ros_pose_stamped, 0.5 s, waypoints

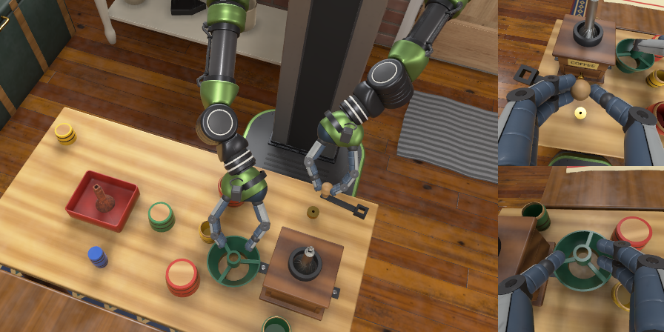R 598 -36 106, 76 12 -64, 15 -99 0, 38, tips 0 -28 146, 12 27 146, -12 27 147. L 443 106 155, 77 6 -64, 8 -100 0, 15, tips 0 17 145, 12 -15 145, -12 -15 145. Base. Camera 927 78 990, -49 -14 -86, -32 95 3
right_pose: {position: {x: 0.5977, y: -0.0357, z: 0.1064}, orientation: {x: -0.904, y: -0.069, z: -0.421, w: 0.034}}
right_gripper: {position: 0.0382}
right_thumb: {thumb_x: 0.0000, thumb_y: -0.0283, thumb_z: 0.1457}
right_index: {index_x: 0.0115, index_y: 0.0270, index_z: 0.1465}
right_middle: {middle_x: -0.0115, middle_y: 0.0271, middle_z: 0.1468}
left_pose: {position: {x: 0.4429, y: 0.1060, z: 0.1551}, orientation: {x: -0.904, y: -0.035, z: -0.425, w: 0.015}}
left_gripper: {position: 0.0150}
left_thumb: {thumb_x: 0.0000, thumb_y: 0.0172, thumb_z: 0.1447}
left_index: {index_x: 0.0115, index_y: -0.0145, index_z: 0.1453}
left_middle: {middle_x: -0.0115, middle_y: -0.0152, middle_z: 0.1454}
base: {forward: 0.0000, left: 0.0000, turn_left: 0.000}

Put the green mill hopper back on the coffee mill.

right_pose: {position: {x: 0.6116, y: -0.0331, z: 0.0644}, orientation: {x: -0.904, y: -0.069, z: -0.420, w: 0.033}}
right_gripper: {position: 0.0103}
right_thumb: {thumb_x: 0.0000, thumb_y: -0.0178, thumb_z: 0.1457}
right_index: {index_x: 0.0115, index_y: 0.0187, index_z: 0.1464}
right_middle: {middle_x: -0.0115, middle_y: 0.0183, middle_z: 0.1468}
left_pose: {position: {x: 0.4437, y: 0.1061, z: 0.1547}, orientation: {x: -0.904, y: -0.035, z: -0.425, w: 0.015}}
left_gripper: {position: 0.0007}
left_thumb: {thumb_x: 0.0000, thumb_y: 0.0014, thumb_z: 0.1388}
left_index: {index_x: 0.0115, index_y: -0.0023, index_z: 0.1403}
left_middle: {middle_x: -0.0115, middle_y: -0.0038, middle_z: 0.1411}
base: {forward: 0.0000, left: -0.0002, turn_left: 0.000}
